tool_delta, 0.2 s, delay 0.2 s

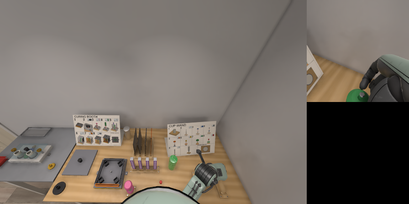R 356 763 259, 2 94 34, 100 -1 -1, 30, tips 22 22 130, 22 88 131, 8 54 76, -14 51 67. Head 9 40. Camera 979, 0 64 77, 100 0 0

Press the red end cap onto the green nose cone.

R498499489500500500499t500500500i500501500m500499513r500497513
